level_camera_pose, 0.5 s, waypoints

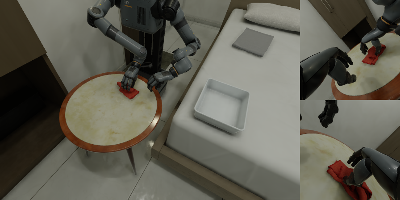R -109 697 690, -19 91 -38, -40 -42 -81, 44, tips 17 17 124, 26 77 125, 6 77 125, -15 77 121. L 41 633 635, -39 91 -13, 86 41 32, 33, tips 16 -22 123, 26 -71 125, 6 -72 125, -15 -72 121. Camera 1285, 3 77 64, 100 -3 0
R473674423481591462460458419044t500500500i500500500m500500500r500500500 L510658409461591487586541532033t500500500i500500500m500500500r500500500

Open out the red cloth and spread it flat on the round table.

R474676423482593467457462418030t500507500i499494500m500493500r500495500 L510658409461591487586541532034
